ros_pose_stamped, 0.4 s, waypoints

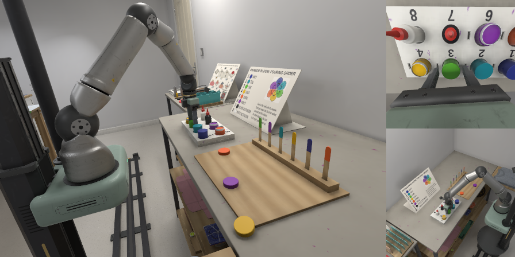R 476 320 60, 0 0 -100, 6 -100 0, 58. Base. Camera 208 -686 383, 24 91 -33, 95 -29 -11
pose: {position: {x: 0.4761, y: 0.3199, z: 0.0601}, orientation: {x: -0.999, y: -0.032, z: 0.000, w: 0.001}}
gripper: {position: 0.0584}
base: {forward: 0.0000, left: 0.0000, turn_left: 0.000}

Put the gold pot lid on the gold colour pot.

pose: {position: {x: 0.4727, y: 0.2923, z: 0.1022}, orientation: {x: -0.999, y: -0.037, z: -0.003, w: 0.003}}
gripper: {position: 0.0624}
base: {forward: 0.0000, left: 0.0001, turn_left: 0.000}
